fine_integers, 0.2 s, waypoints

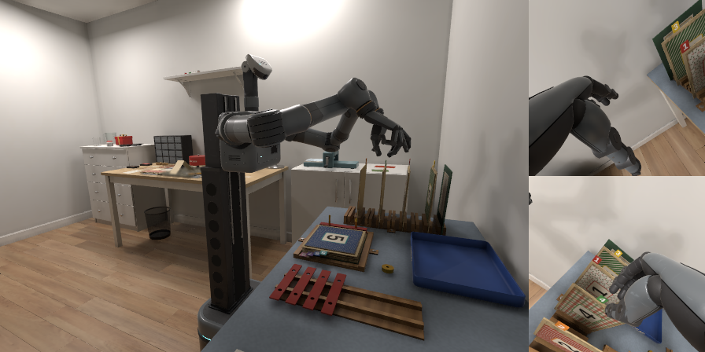R 594 -84 244, -1 0 -100, 100 3 -1, 17, tips 17 30 124, 25 64 125, 6 63 125, -13 40 66. L 599 155 232, 0 0 -100, -100 0 0, 96, tips 17 13 122, 29 -106 123, 6 -107 125, -18 -107 121. Base. Camera 655 -1052 348, -46 87 -19, 89 46 -3
59384,-8441,24418,-21796,-22506,195,1658,1687,3025,12375,2501,6362,12475,560,6304,12472,-1309,3996,6640,59897,15502,23236,22222,-22202,-15,9600,1686,1264,12196,2906,-10598,12349,560,-10690,12459,-1799,-10703,12099,0,0,0

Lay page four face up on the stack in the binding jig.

59619,-8032,24400,-21985,-22387,37,1598,1670,3070,12407,2510,6355,12476,560,6298,12475,-1318,4009,6621,59843,15410,23289,22218,-22210,-13,9600,1686,1264,12196,2906,-10598,12349,560,-10689,12459,-1799,-10703,12099,1,0,-1
